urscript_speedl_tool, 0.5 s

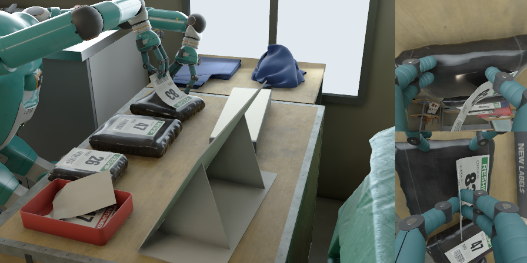R -142 575 1577, 32 93 -20, 79 -38 -48, 0, tips 0 -8 145, 12 4 146, -12 4 146. L -84 650 1632, -28 86 -43, 77 -7 -64, 64, tips 0 40 145, 12 -39 146, -12 -43 146. Base. Camera 713, -1 45 89, 100 3 0

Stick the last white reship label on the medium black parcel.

speedl(in_tool([-0.001, -0.061, 0.064, 0.68, 0.00, 0.00]), a=5) # right
rq_move(255) # right
set_thumb([0.000, 0.000, 0.000]) # right
set_index([0.000, 0.000, 0.000]) # right
set_middle([0.000, 0.000, 0.000]) # right
speedl(in_tool([0.000, 0.000, 0.000, 0.00, 0.00, 0.00]), a=5) # left
rq_move(117) # left
set_thumb([0.000, 0.000, 0.000]) # left
set_index([0.000, 0.000, 0.000]) # left
set_middle([0.000, 0.000, 0.000]) # left
set_base([0.000, 0.000, 0.000])
